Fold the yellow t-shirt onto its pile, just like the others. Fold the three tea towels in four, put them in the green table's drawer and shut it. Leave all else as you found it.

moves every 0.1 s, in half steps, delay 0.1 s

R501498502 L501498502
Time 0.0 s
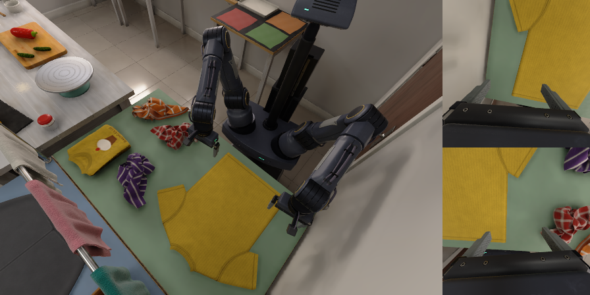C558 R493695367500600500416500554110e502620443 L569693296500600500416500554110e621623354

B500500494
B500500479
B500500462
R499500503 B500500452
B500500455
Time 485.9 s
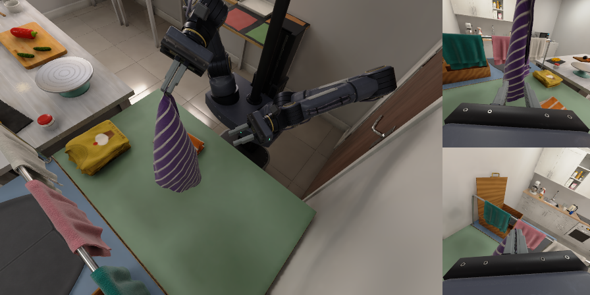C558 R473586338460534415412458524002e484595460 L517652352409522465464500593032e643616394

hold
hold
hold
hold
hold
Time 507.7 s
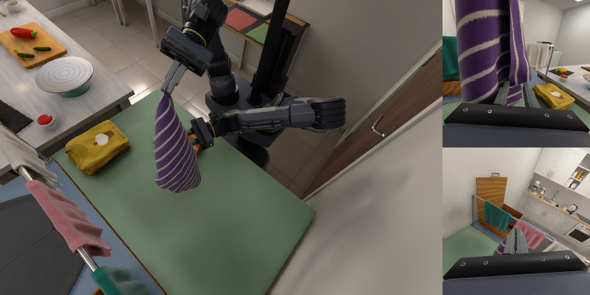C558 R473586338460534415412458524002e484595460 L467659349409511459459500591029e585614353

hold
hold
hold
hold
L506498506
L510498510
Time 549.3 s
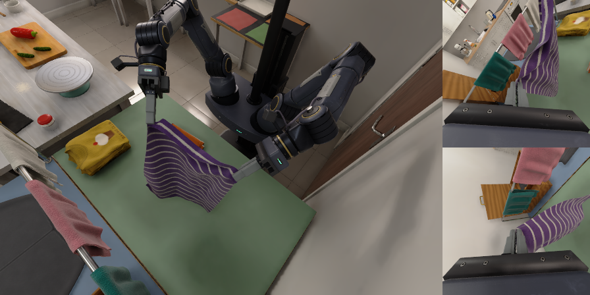C558 R460610333503546411492589546002e470600461 L515622303423553465510564576002e603595388

R503506501507506480500 L494490485492508489500e468498488
R501506502506508478500 L496490484491508487500e467498486
R502508499508508473500 L495488478487508484500e462498484
R503506501508510468500 L494486476486510483500e456500481
R504506498510510467500 L491484475485512481500e452500478
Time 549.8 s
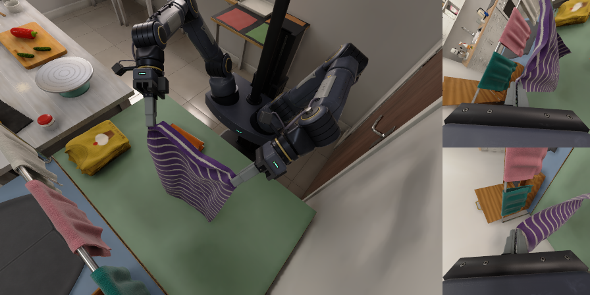C558 R461612332507550414513585551002e470601458 L513620298427559465523568569002e594595385

R504508498508510468500 L493486474485510481500e454502477
R504508500508510468500 L493486474486510483500e454506477
R503508501510510467500 L495486473486510483500e453510476
R503508501510510467500 L495486473486512483500e452510474
R504506498508508473500 L495488478489510483500e458510477
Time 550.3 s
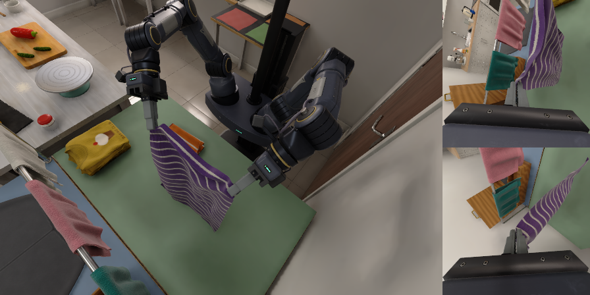C558 R461615332515554417540573555002e469603454 L511617290434566465540571558002e583596379

R501502502503504485500 Le474506487
R502500504502502495500 L500496500496500497500
L502496504498500501500
hold
L501500502
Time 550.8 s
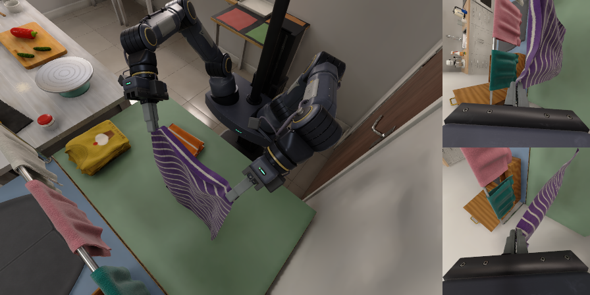C558 R461616331518555418549567556002e469603453 L511615288437569464546571553002e580597377

hold
hold
hold
hold
hold
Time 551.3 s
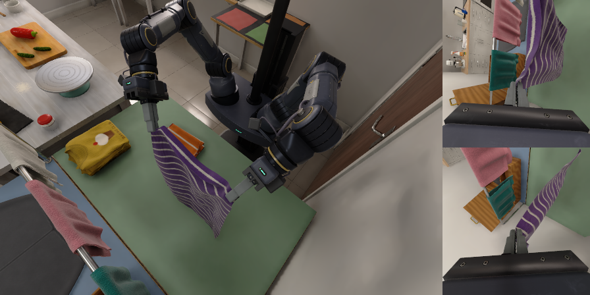C558 R461616331517555419549567556002e469603453 L511616288437569464546571554002e580597377

hold
hold
hold
hold
hold
